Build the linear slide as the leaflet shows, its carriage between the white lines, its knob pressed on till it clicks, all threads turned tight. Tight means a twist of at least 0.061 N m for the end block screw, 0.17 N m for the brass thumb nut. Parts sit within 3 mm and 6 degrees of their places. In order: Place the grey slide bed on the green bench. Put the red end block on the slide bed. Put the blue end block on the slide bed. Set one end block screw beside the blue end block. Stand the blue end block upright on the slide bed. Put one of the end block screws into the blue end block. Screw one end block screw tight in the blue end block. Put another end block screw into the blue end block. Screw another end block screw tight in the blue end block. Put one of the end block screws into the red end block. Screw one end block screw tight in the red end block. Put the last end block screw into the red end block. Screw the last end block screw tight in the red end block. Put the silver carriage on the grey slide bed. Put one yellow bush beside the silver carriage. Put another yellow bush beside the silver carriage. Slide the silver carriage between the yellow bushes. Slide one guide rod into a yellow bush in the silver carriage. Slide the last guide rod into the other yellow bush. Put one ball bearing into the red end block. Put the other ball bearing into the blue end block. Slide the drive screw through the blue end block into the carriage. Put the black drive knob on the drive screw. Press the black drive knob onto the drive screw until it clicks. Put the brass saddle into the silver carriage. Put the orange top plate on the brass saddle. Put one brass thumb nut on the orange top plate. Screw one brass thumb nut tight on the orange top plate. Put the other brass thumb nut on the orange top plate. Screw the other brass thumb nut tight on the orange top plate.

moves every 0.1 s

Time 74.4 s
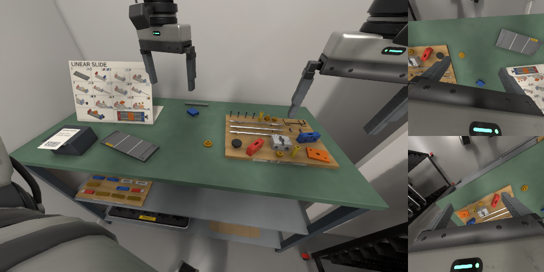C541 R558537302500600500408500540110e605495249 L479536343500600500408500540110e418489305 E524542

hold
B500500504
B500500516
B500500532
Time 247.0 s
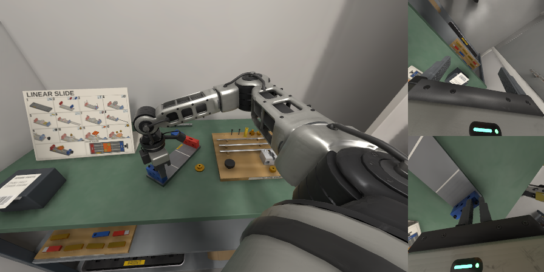C536 R464599330500600500556500417015e533530343 L389539253500600500427500431110e399491182 E457536

hold
R500500500500497500500
R499500500500478500500
R499501500500456500500
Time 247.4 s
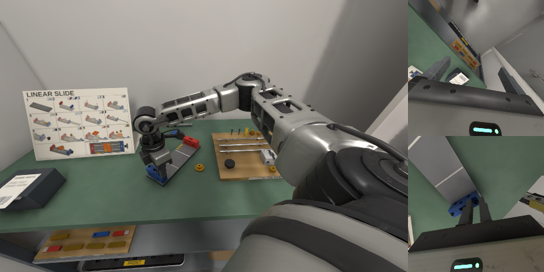C536 R463599330500600500573500432015e533530343 L389539253500600500427500431110e399491182 E457536

R500501500500445500500
R501501500500443500500
R501501500500443500500e501498500
R500501500500443500500
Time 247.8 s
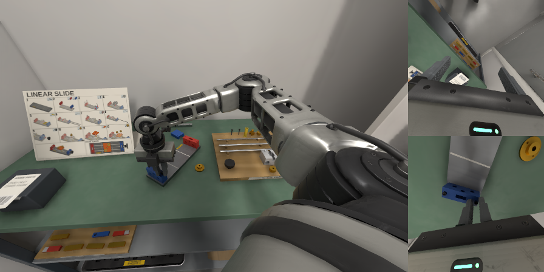C536 R464599330500600500599500511015e533530343 L389539253500600500427500431110e399491182 E457536

R499501500500442500500
R499501500500442500500
R500501500500442500500
R501501500500443500500e501500500
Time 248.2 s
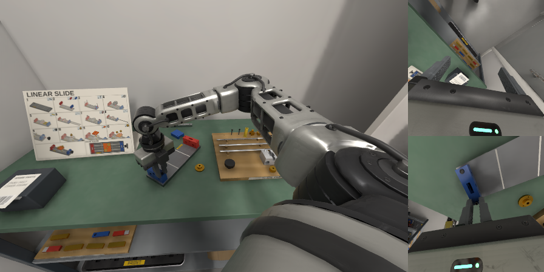C536 R463599330500600500555500583015e533531343 L389539253500600500427500431110e399491182 E457536

R501501500500443500500
R500501500500442500500
R500501500500442500500
R500501501500443500500e501497500
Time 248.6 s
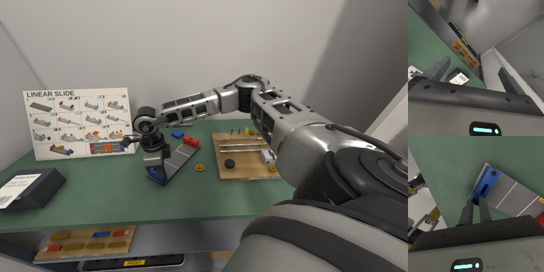C536 R463599330500600500472500596015e533531343 L389539253500600500427500431110e399491182 E457536

R501501501500443500500
R500501500500443500500
R500501500500442500500
R500501500500442500500
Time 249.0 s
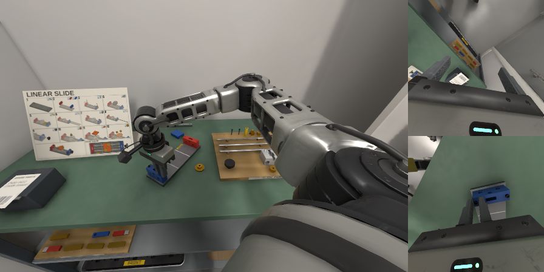C536 R464599330500600500409500541015e533531343 L389539253500600500427500431110e399491182 E457536

R500501500500443500500
R500501500500443500500e500499500
R500501501500442500500
R499501501500445500485
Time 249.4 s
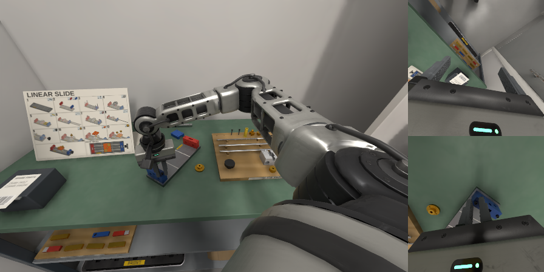C536 R463599330500600500410500457014e533531343 L389539253500600500427500432110e399491182 E457536

R500501500500464500500
R499501500
R499501500500498500500
R499501500500503500500
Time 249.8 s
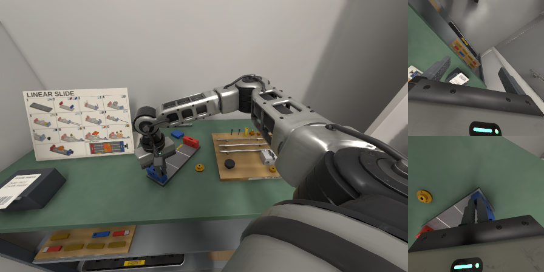C536 R464599330500600500421500439007e533531343 L389539253500600500427500431110e399491182 E457536

R499501500500522500500
R499501500499545500500e500498500
R499501500499556500500
R499501500500558500500
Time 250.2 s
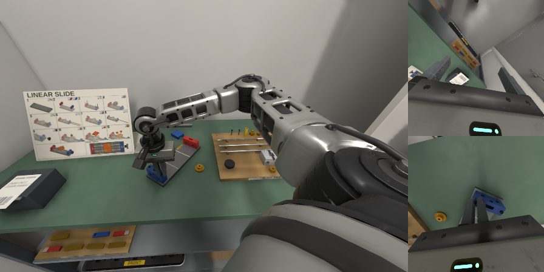C536 R464599330500600500400500499007e533531343 L389540253500600500427500431110e399491182 E457536

R499501500500558500500
R499501500500558500500e501497500
R499501500500559500500
R499501500500559500500
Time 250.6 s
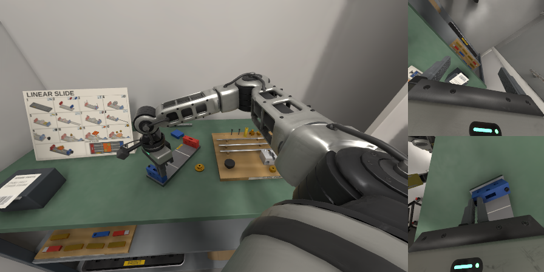C536 R464599330500600500435500576007e533530343 L389539253500600500427500431110e399491182 E457536

R499501500500558500500
R499501500500558500500
R499501500500559500500
R499501500500559500500e500499500
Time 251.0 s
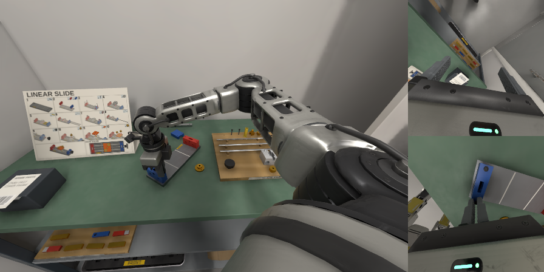C536 R464599330500600500516500599007e533531343 L389539253500600500427500431110e399491182 E457536

R499501500500559500500
R499501500500558500500
R499501500500558500500e500499500
R499501500500559500500
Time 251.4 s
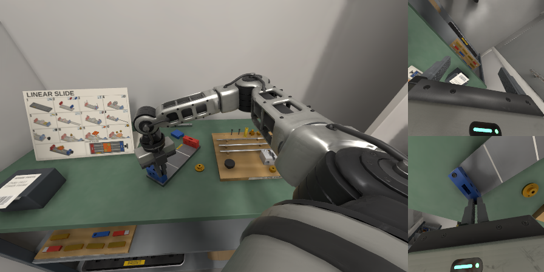C536 R464599330500600500579500561007e533530343 L389539253500600500427500431110e399491182 E457536

R499501500500559500500
R499501500500558500500
R499501500500558500500e500498500
R499501500500558500500
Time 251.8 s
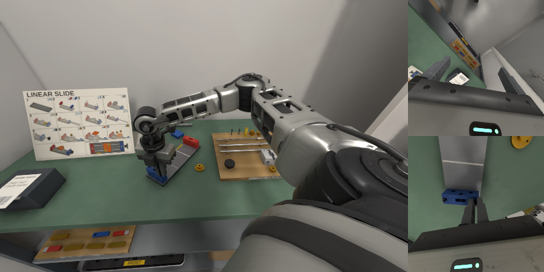C536 R464599330500600500595500468007e533530343 L389539253500600500427500431110e399491182 E457536

R499501500500558500500
R499501500500556500500
R499501500500537500500
R499501500500514500500
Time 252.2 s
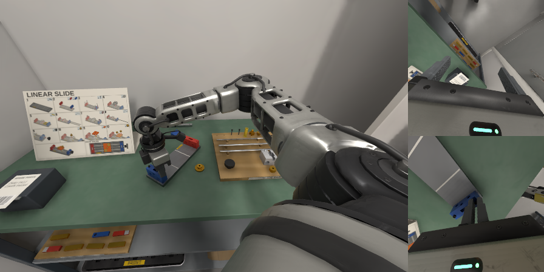C536 R464599330500600500557500418007e533531343 L389539253500600500427500431110e399491182 E457536

hold
hold
R500500500
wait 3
R500500500500500500510
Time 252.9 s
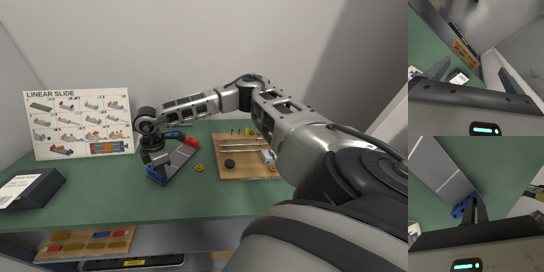C536 R464599330500600500556500417007e533531343 L389539253500600500427500431110e399491182 E457536

R500500500500500500508
hold
hold
R500500500500493500500
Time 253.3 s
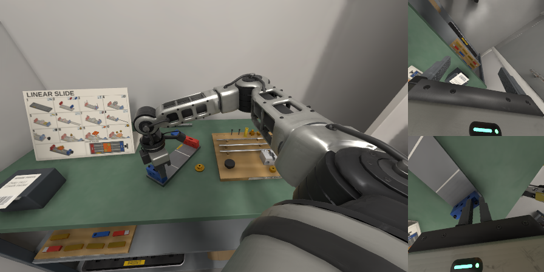C536 R464599330500600500556500417015e533531343 L389539253500600500427500431110e399491182 E457536

R499500500500472500500
R499501500500452500500
R500501500500444500500
R500501500500442500500
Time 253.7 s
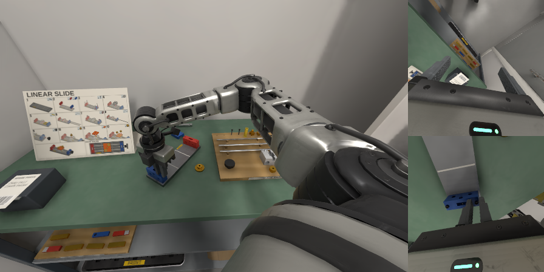C536 R463599330500600500593500464015e533531343 L389539253500600500427500431110e399491182 E457536

R500501500500442500500e501497500
R500501499500443500500
R500501500500443500500
R500501500500442500500
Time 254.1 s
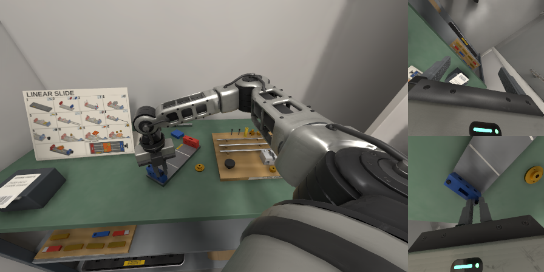C536 R464599330500600500588500548015e533531343 L389539253500600500427500431110e399491182 E457536

R500501501500442500500
R500501500500442500500
R500501500500443500500e500498500
R500501500500443500500
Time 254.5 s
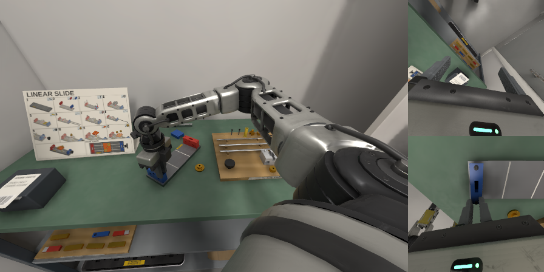C536 R464599330500600500520500598015e533531343 L389539253500600500427500432110e399491182 E457536

R499501500500442500500
R500501500500442500500
R500501501500443500500
R501501501500443500500e501499500
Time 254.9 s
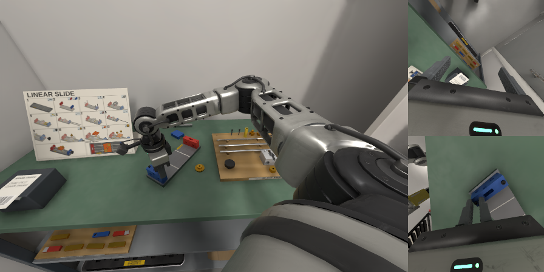C536 R463599330500600500438500579015e533532343 L389540253500600500427500431110e399491182 E457536

R500501500500442500500
R500501500500442500500
R500501500500442500500
R500501501500443500500
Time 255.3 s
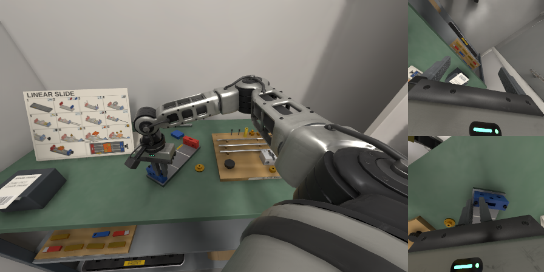C536 R464599330500600500400500503015e533532343 L389540253500600500427500431110e399491182 E457536

R500501501500443500500e499497500 Le500501500
R500501501500450500485
R499501500500471500500
hold
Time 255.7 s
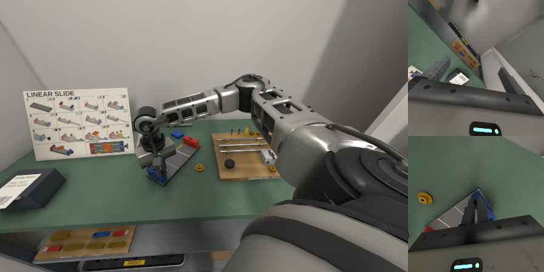C536 R464599330500600500420500440007e533531343 L389539253500600500427500431110e399491182 E457536

R499501500500499500500
R500501500500507500500
R500501500500529500500
R499501500500549500500
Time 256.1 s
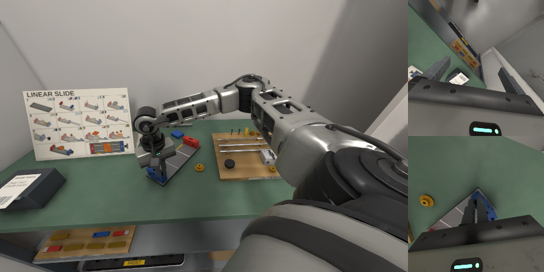C536 R464599330500600500411500454007e533531343 L389539253500600500427500431110e399491182 E457536

R499501500500557500500
R499501500500559500500e500498500
R499501500500559500500
R499501500500559500500
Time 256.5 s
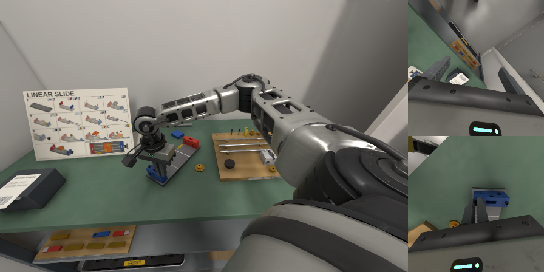C536 R464599330500600500407500537007e533531343 L389539253500600500427500431110e399491182 E457536

R499501500500559500500
R499501500500559500500
R499501500500559500500e500499500
R499501500500559500500
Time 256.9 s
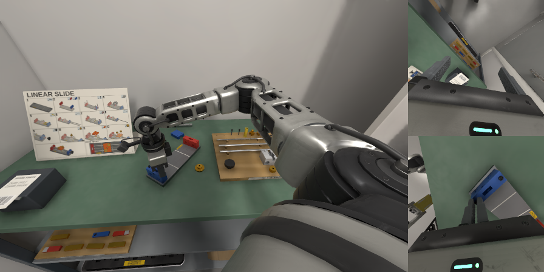C536 R464599330500600500468500595007e533531343 L389539253500600500427500431110e399491182 E457536

R499501500500559500500
R499501500500559500500
R499501500500559500500e501497500
R499501500500558500500
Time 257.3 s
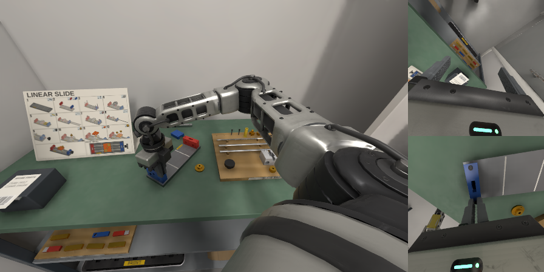C536 R464599330500600500552500585007e533531343 L389539253500600500427500431110e399491182 E457536

R499501500500558500500
R499501500500559500500
R499501500500559500500
R499501500500559500500
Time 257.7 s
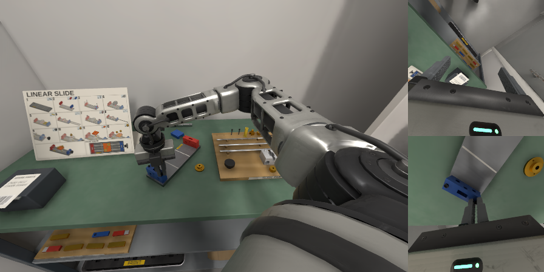C536 R464599330500600500599500516007e533531343 L389539253500600500427500431110e399491182 E457536

R499501500500559500500e500497500
R499501500500558500500
R499501500500558500500
R499501500500551500500
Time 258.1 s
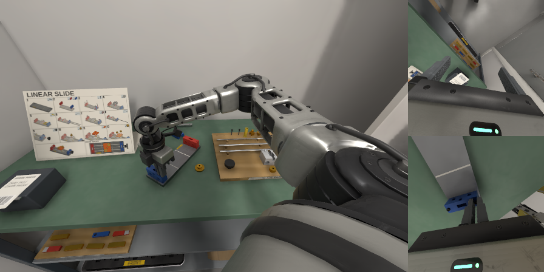C536 R463599330500600500576500434007e533531343 L389539253500600500427500431110e399491182 E457536

R499501500500530500500
hold
hold
R500500500
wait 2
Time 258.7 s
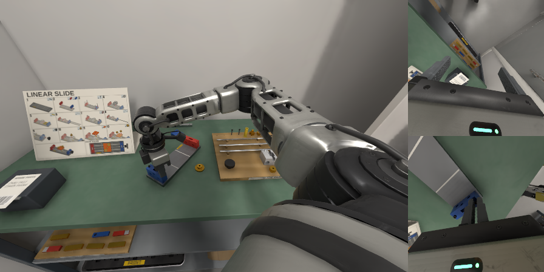C536 R464599330500600500556500417007e533531343 L389539253500600500427500431110e399491182 E457536

hold
hold
R500500500500500500510
R500500500500500500508
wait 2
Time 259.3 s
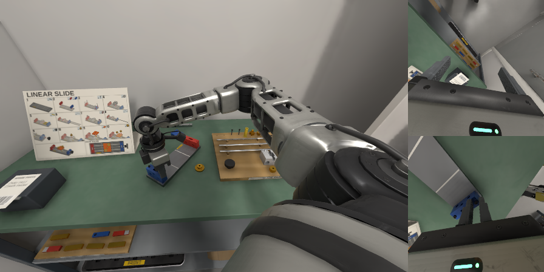C536 R464599330500600500556500417015e533531343 L389539253500600500427500431110e399491182 E457536

R500500500500487500500
R499501500500464500500
R499501500500448500500
R500501500500443500500
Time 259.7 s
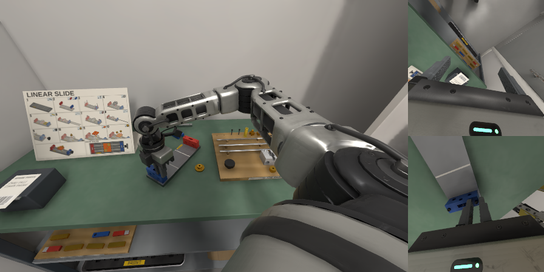C536 R463599330500600500587500451015e533532343 L389539253500600500427500431110e399491182 E457536

R501501500500443500500
R500501500500443500500e501497500
R500501500500442500500
R500501501500442500500
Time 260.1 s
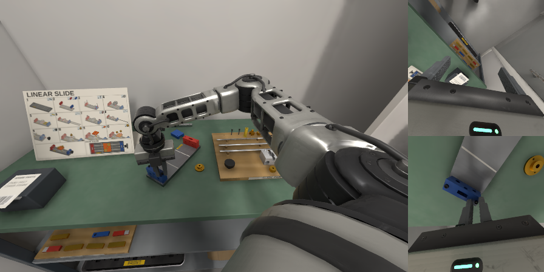C536 R463599330500600500594500535015e533531343 L389539253500600500427500431110e399491182 E457536

R500501500500443500500
R500501500500443500500
R500501501500442500500
R500501501500442500500e501497500
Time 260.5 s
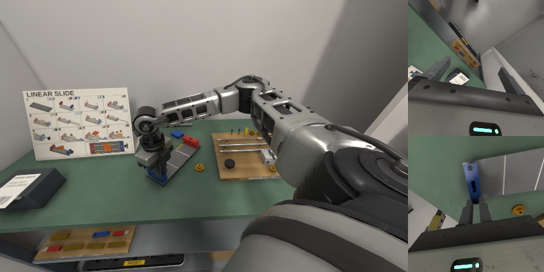C536 R463599330500600500534500594015e533532343 L389539253500600500427500431110e399491182 E457536

R500501500500443500500
R500501500500443500500
R500501500500442500500
R500501500500442500500
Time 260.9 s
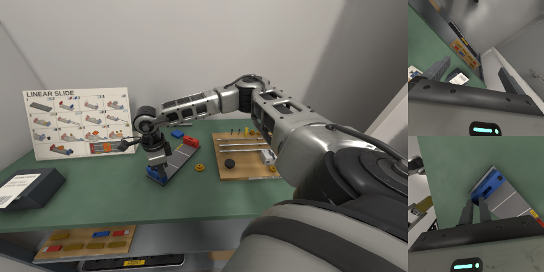C536 R463599330500600500451500587015e533531343 L389539253500600500427500431110e399491182 E457536

R500501500500443500500e500499500
R500501500500443500500
R500501500500442500500
R500501500500442500500
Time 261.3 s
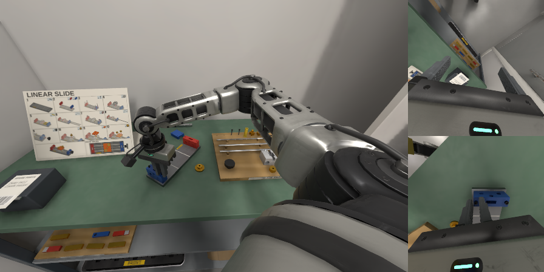C536 R463599330500600500402500518015e533532343 L389539253500600500427500431110e399491182 E457536

R500501501500443500500
R500501501500443500500e500498500
R499501501500455500485
R499501501500478500500
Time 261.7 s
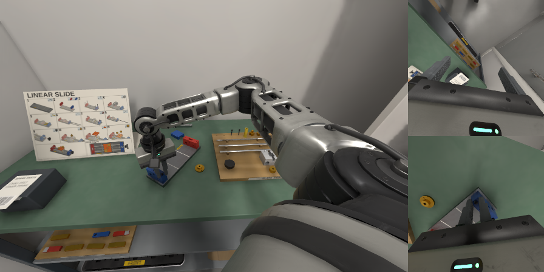C536 R463600330500600500418500443011e533532343 L389540253500600500427500432110e399491182 E457536

hold
hold
R500501500500513500500
R500501500500536500500
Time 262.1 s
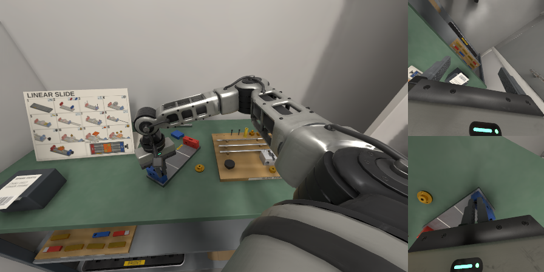C536 R463600330500600500417500444007e533532343 L389540253500600500427500431110e399491182 E457536

R500501500500553500500
R500501500500558500500e499498500 Le501500500
R499501500500559500500
R499501500500559500500
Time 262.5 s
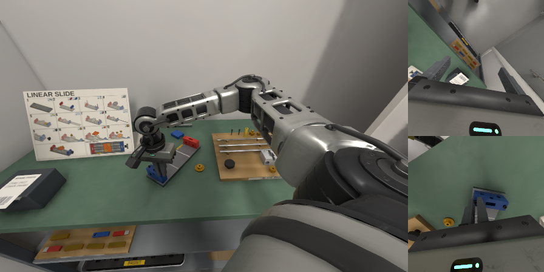C536 R464599330500600500403500523007e533531343 L389540253500600500427500431110e399491182 E457536

R499501500500559500500
R499501500500559500500
R499501500500559500500e501497500
R499501500500559500500
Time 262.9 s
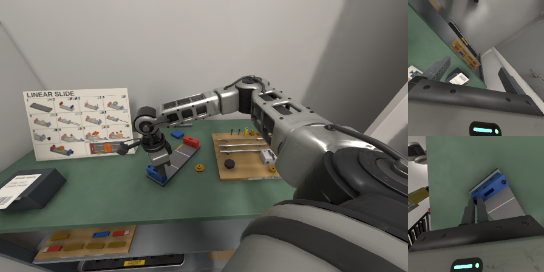C536 R464599330500600500454500589007e533531343 L389539253500600500427500431110e399491182 E457536

R499501500500559500500
R499501500500559500500
R499501500500559500500
R499501500500558500500
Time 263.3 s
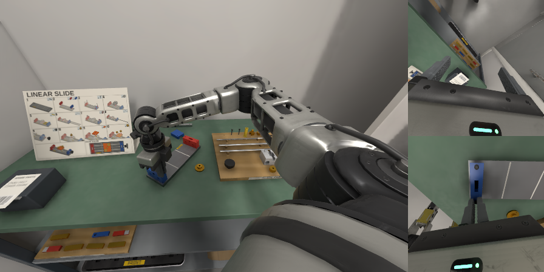C536 R464599330500600500539500592007e533532343 L389539253500600500427500431110e399491182 E457536

R499501500500558500500e500498500
R499501501500559500500
R499501501500559500500
R499501501500559500500
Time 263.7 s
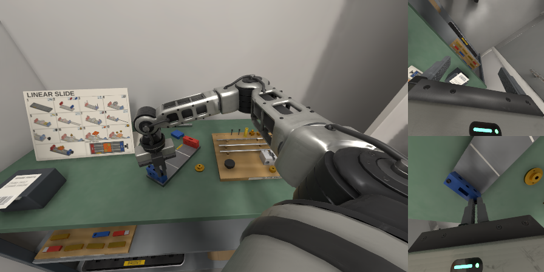C536 R464599330500600500595500530007e533532343 L389539253500600500427500431110e399491182 E457536

R499501501500559500500
R499501501500559500500e500499500
R499501501500559500500
R499501500500558500500
